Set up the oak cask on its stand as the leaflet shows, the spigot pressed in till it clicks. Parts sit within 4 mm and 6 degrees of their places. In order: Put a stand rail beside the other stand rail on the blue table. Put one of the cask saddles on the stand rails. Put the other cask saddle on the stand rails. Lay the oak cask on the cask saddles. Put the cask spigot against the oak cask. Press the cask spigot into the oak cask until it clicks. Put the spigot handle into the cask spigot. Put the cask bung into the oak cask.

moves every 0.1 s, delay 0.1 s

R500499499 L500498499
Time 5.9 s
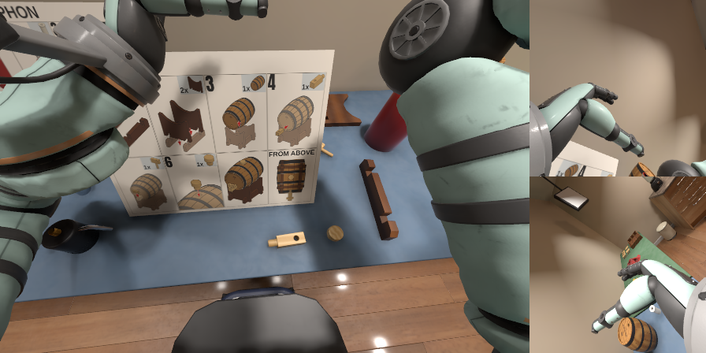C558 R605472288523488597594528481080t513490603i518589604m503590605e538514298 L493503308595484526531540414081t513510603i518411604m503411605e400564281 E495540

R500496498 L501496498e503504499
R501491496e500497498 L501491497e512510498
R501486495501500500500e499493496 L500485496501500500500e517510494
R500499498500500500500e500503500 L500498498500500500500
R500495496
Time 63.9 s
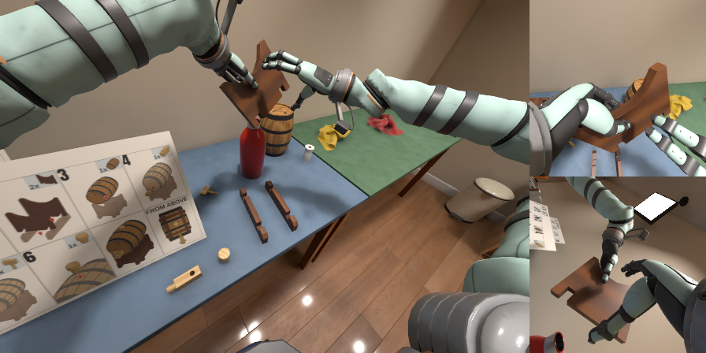C543 R510530362432553550435425491080t513480598i518599598m503600599e606522294 L493530365577559527553466422011t513474604i517450605m503450605e430520274 E476532

hold
hold
hold
hold
hold
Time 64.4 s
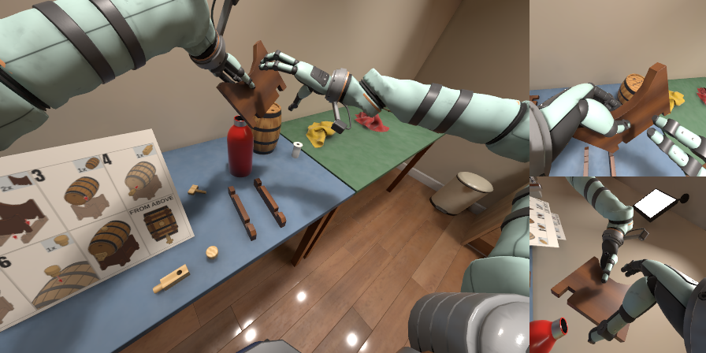C543 R509530362433554550434426491080t513480598i518599598m503600599e610522294 L492531365578557526552465423011t513474604i517450605m503450605e434520274 E476532

hold
hold
hold
hold
L500507496500501504500
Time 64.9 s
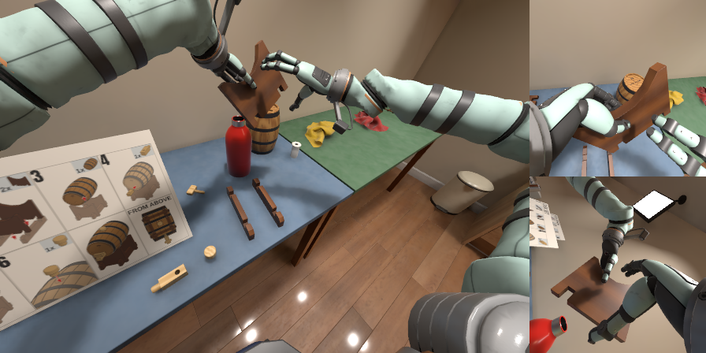C543 R509530362432554550434425491080t513480598i518599598m503600599e608522294 L492531365577558527553465422011t513474604i517450605m503450605e433520274 E476532

L501516494500503508500
L499525494500505512500
L496533494499506515500
L494538494499506516500
L495540493499505516500
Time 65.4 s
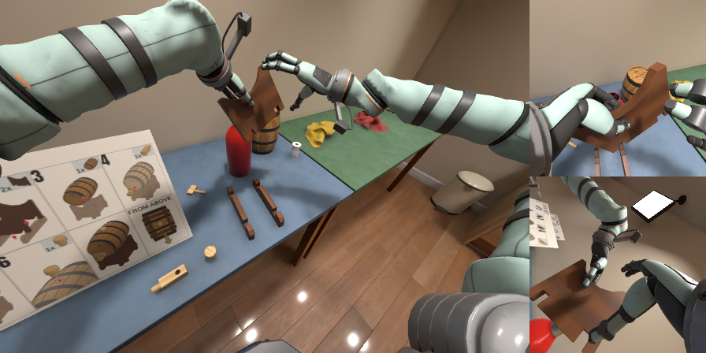C543 R510530362432554550434425491080t513480598i518599598m503600599e608522294 L491543364567571521553474419011t513474604i517450605m503450605e432523275 E476532

L498540490499505516500
L500541488499506516500
L501542485499506517500
L503542483499505517500e506508503
L505540484499504516500
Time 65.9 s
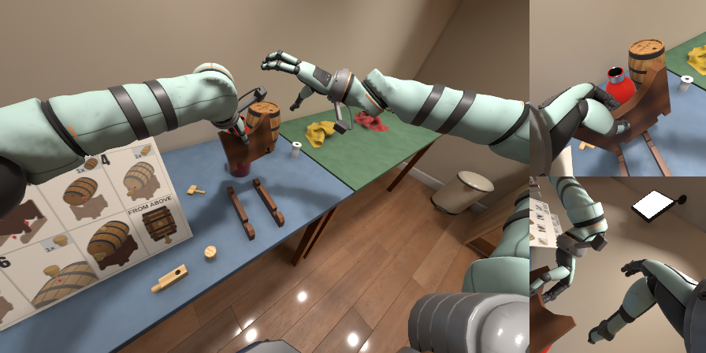C543 R510530362432554550434425491080t513480598i518599598m503600599e608522294 L490567359544589514550489414011t513474604i517450605m503450605e431530276 E476532

L505537485499504515500
L504530489500503511500
L502520494500502508500
L500509497
L499501498
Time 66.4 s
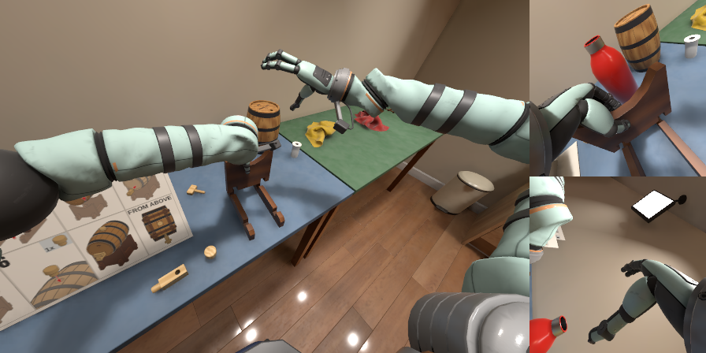C543 R510530362432554550434425491080t513480598i518599598m503600599e608522294 L491586353522597511545500411011t513474604i517450605m503450605e435534278 E476532

hold
hold
hold
hold
hold
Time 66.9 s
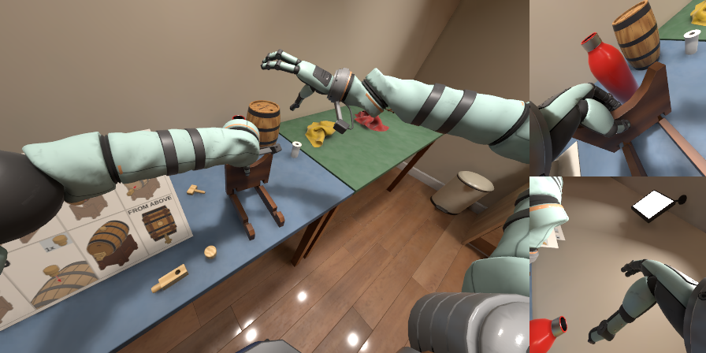C543 R510530362432554550434425491080t513480598i518599598m503600599e608522294 L491587353521597511545500411011t513474604i517450605m503450605e436535278 E476532

L500497499
hold
hold
hold
L497501498501501499500
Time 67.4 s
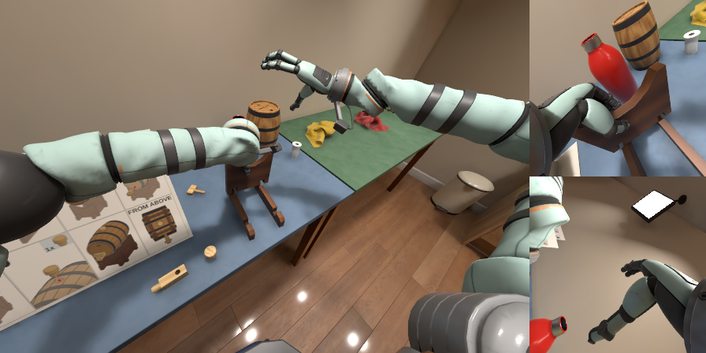C543 R510530362432554550434425491080t513480598i518599598m503600599e608522294 L491587353521597511545500411011t513474604i517450605m503450605e436535278 E476532

L494504499502501497500
L494506499502501497500
L496508498
L498509498
L500507498
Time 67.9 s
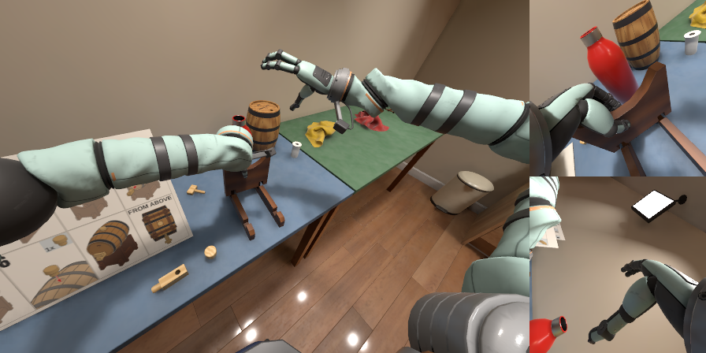C543 R510530362432554550434425491080t513480598i518599598m503600599e608522294 L490591353524596513544501410011t513474604i517450605m503450605e433537278 E476532

L500503498
hold
hold
hold
L499500498501501499500
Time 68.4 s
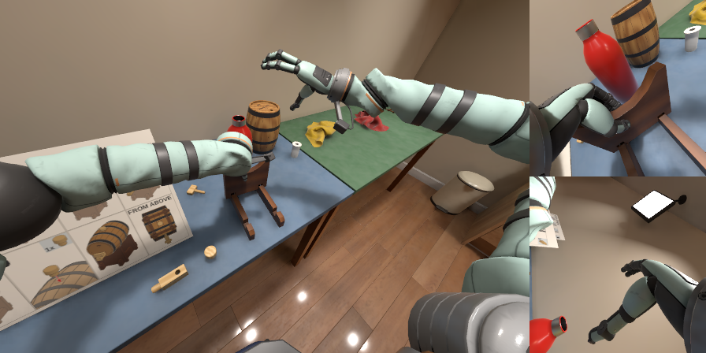C543 R510530362432554550434425491080t513480598i518599598m503600599e608522294 L490593353524596513544501410011t513474604i517450605m503450605e432539278 E476532

L499503498
L499504498501500499500
L500503499
L500504499
L499506498
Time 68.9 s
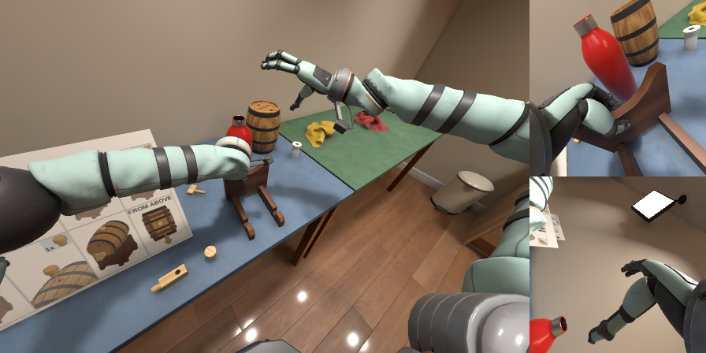C543 R510530362432554550434425491080t513480598i518599598m503600599e608522294 L490596353526596513543501410011t513474604i517450605m503450605e432540278 E476532

L499508498
L499508498
hold
L500499498t501485495i500509497m500505497
hold
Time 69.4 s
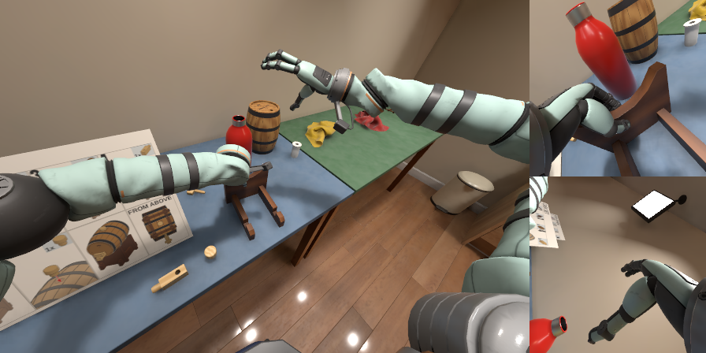C543 R510530362432554550434425491080t513480598i518599598m503600599e608522294 L490600353526596514543501410011t513474604i517450605m503450605e432543278 E476532

hold
Lt500489497i500507498m501504499
Lt500496499i500503499m500501500
Lt500501500i500499500m500499500
Lt500501500
Lt500502500i500498500m500498500
Lt500502500i500498500m500498500
Lt500506500i500493500m500493500
Lt500510500i500489500m500489500
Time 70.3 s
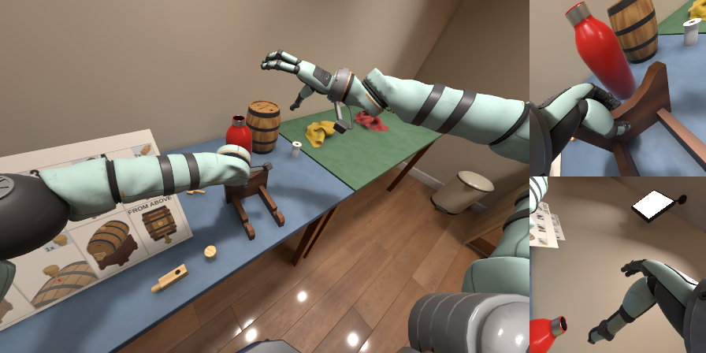C543 R510530362432554550434425491080t513480598i518599598m503600599e608522294 L490600353526596514543501410017t513477604i518447605m503447605e432543278 E476532

Lt500508500
hold
hold
hold
L499497499
L497488498e499492499
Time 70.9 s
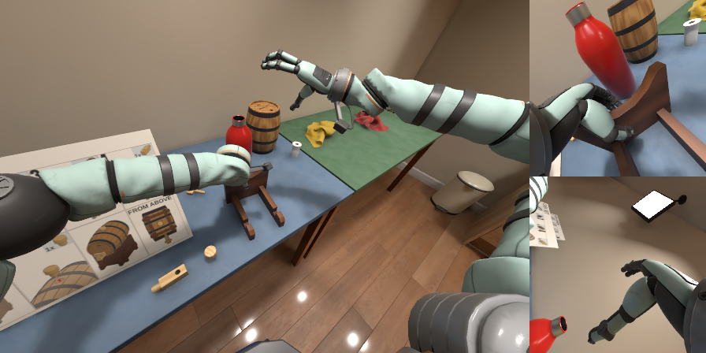C543 R510530362432554550434425491080t513480598i518599598m503600599e608522294 L490600353526596514543501410036t513485604i518436605m503437605e432543278 E476532

L495478496
L494469495
L494465495
L495471496
L496479497
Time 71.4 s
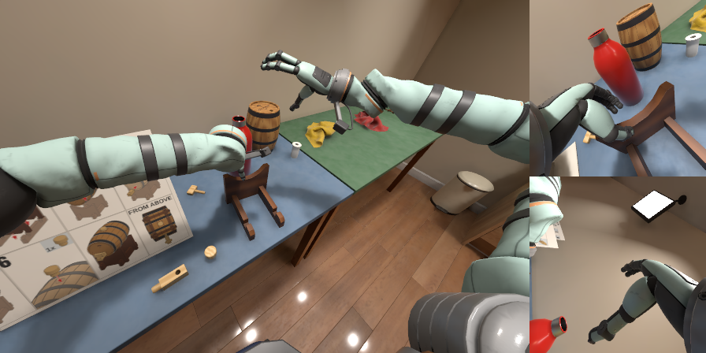C543 R510530362432554550434425491080t513480598i518599598m503600599e608522294 L487587352526596514543501410036t513485604i518436605m503437605e429535277 E476532

L497488498
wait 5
L500499498
hold
hold
hold
L495489494
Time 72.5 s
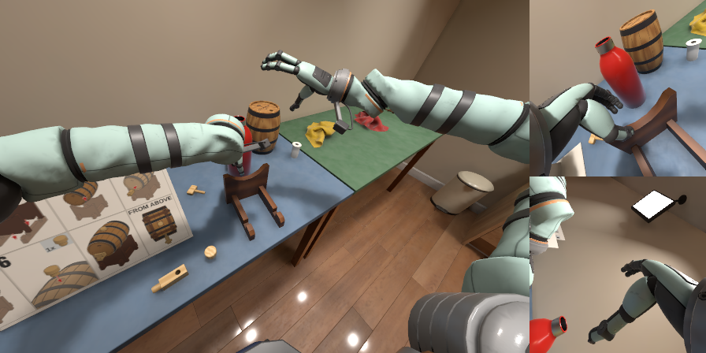C543 R510530362432554550434425491080t513480598i518599598m503600599e608522294 L486583351526596514543501410036t513485604i518436605m503437605e427533276 E476532

L491478490
L488468487
L486461484
L484457482499500500500
L483455482e485472485
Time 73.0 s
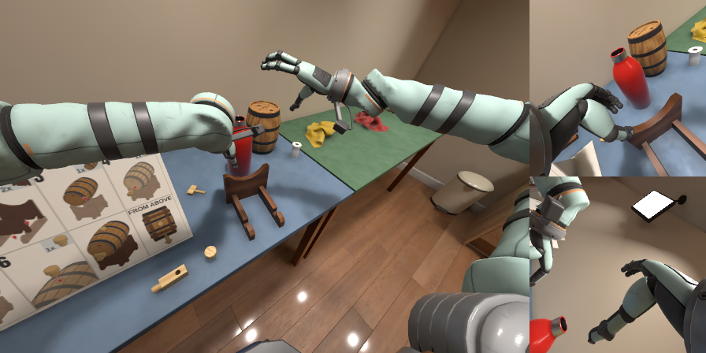C543 R510530362432554550434425491080t513480598i518599598m503600599e608522294 L482571347526596514543501410036t513485604i518436605m503437605e421525273 E476532

L483456483
L484456482
L485458483
L486463485499500500500
L488471488
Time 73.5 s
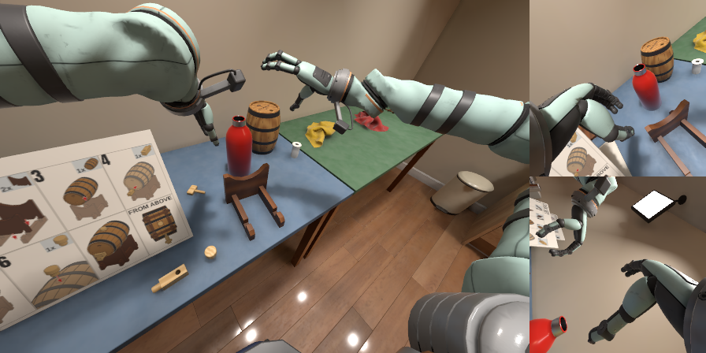C543 R510530362432554550434425491080t513480598i518599598m503600599e608522294 L473548338526596513543501410036t513485604i518436605m503437605e413511263 E476532

L492478491
L496488495
L498495498
hold
hold
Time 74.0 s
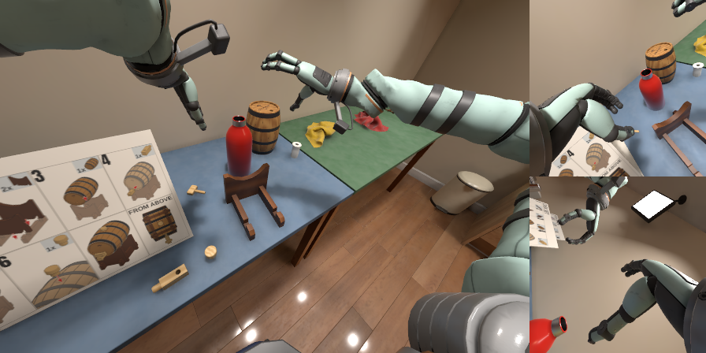C543 R510530362432554550434425491080t513480598i518599598m503600599e608522294 L469538334526596513543500410036t513485604i518436605m503437605e411506260 E476532

B500499501
B505496509
B515491524
B526485540
L498502505 B534480554
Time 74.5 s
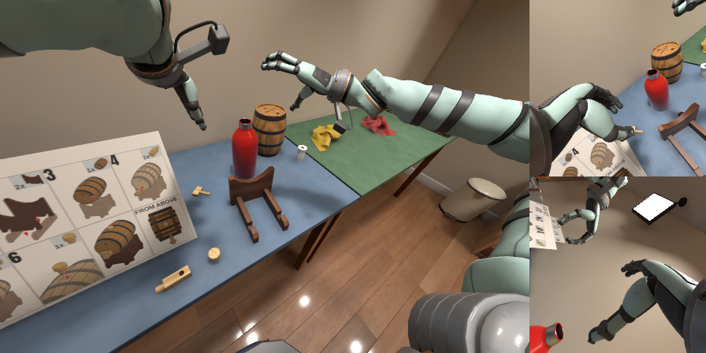C542 R510529363432553550434425490080t513480598i518599598m503600599e609522294 L469538335526596513543501410036t513485604i518436605m503437605e411507262 E476532

B539478562
B541477565
B540477564
B535480557
B528484545
